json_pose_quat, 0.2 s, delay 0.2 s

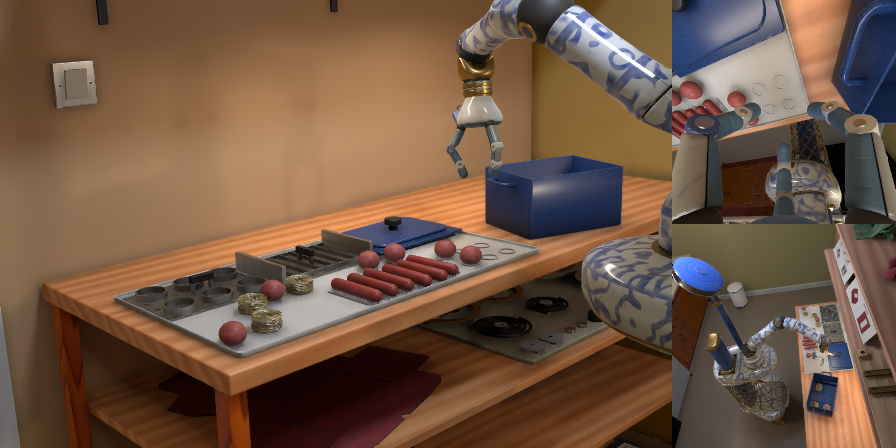R 567 -82 160, -16 10 -98, -77 -63 7, 61, tips 0 -38 147, 34 19 147, -33 20 147. Base. Camera -545 1321 505, 72 -65 -25, -67 -74 -4
{"arm": {"position": [0.567, -0.082, 0.160], "rotation": [0.009, -0.899, 0.427, 0.096], "gripper": 0.061, "thumb": [0.000, -0.038, 0.147], "index": [0.034, 0.019, 0.147], "middle": [-0.033, 0.020, 0.147]}, "base": [0.000, 0.000, 0.000]}

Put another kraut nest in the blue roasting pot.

{"arm": {"position": [0.573, -0.009, 0.147], "rotation": [0.007, -0.955, 0.285, 0.080], "thumb": [0.000, -0.039, 0.147]}}
